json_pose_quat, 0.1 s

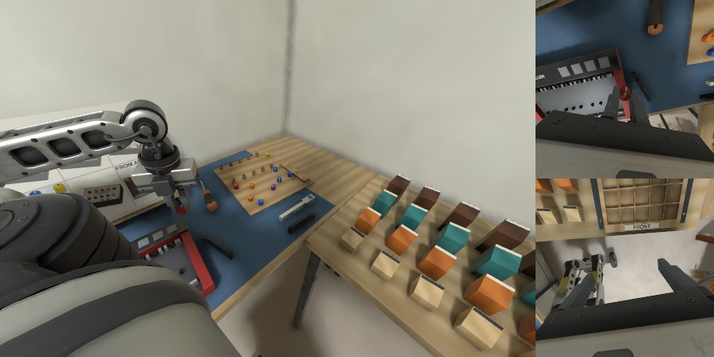R 295 -407 247, 0 0 -100, 0 -100 0, 110. L 204 408 144, 0 0 -100, 79 -62 0, 18. Base. Head 40 37. Camera 108 56 460, 61 51 -61, 64 -77 0
{"right": {"position": [0.295, -0.407, 0.247], "rotation": [0.000, -1.000, 0.000, 0.001], "gripper": 0.110}, "left": {"position": [0.204, 0.408, 0.144], "rotation": [0.002, -0.900, -0.437, 0.000], "gripper": 0.018}, "base": [0.000, 0.000, 0.000], "head": [0.699, 0.650]}

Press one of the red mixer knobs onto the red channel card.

{"right": {"position": [0.294, -0.407, 0.247], "rotation": [0.000, -1.000, 0.000, 0.000]}, "left": {"position": [0.203, 0.408, 0.145], "rotation": [0.001, -0.900, -0.437, -0.001], "gripper": 0.000}, "base": [-0.023, 0.000, 0.046]}
